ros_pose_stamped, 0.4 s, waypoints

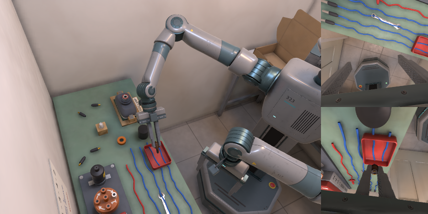R 541 -427 98, 31 56 -77, -88 48 0, 17. L 589 -118 264, 0 0 -100, 0 -100 0, 128. Base. Camera 1034 -97 1096, -53 -36 -77, -64 76 9
right_pose: {position: {x: 0.5412, y: -0.4266, z: 0.0983}, orientation: {x: -0.482, y: 0.807, z: 0.173, w: 0.294}}
right_gripper: {position: 0.0165}
left_pose: {position: {x: 0.5885, y: -0.1179, z: 0.2643}, orientation: {x: -1.000, y: -0.001, z: 0.001, w: 0.001}}
left_gripper: {position: 0.1280}
base: {forward: 0.0000, left: 0.0000, turn_left: 0.000}

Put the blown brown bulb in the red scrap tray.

right_pose: {position: {x: 0.5389, y: -0.4207, z: 0.0603}, orientation: {x: -0.482, y: 0.807, z: 0.174, w: 0.294}}
right_gripper: {position: 0.0002}
left_pose: {position: {x: 0.5885, y: -0.1177, z: 0.2643}, orientation: {x: -1.000, y: -0.001, z: 0.001, w: 0.000}}
base: {forward: -0.0003, left: -0.0005, turn_left: 0.000}
